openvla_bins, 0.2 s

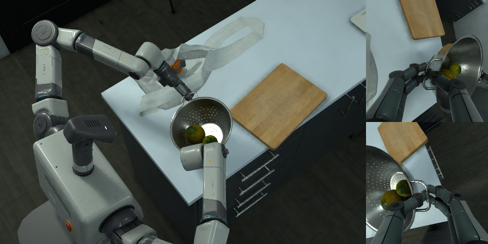R 114 133 1707, 34 10 93, 31 93 -21, 0, tips 0 -4 143, 12 5 145, -12 4 145. L 23 -99 1847, 64 61 47, 26 41 -88, 0, tips 0 3 143, 12 -5 145, -12 -3 144. Camera 1722, -4 -51 -86

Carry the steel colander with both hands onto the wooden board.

161 111 138 133 117 124 0 128 128 128 128 128 128 128 128 128 151 115 136 123 122 120 0 128 128 128 128 128 128 128 128 128
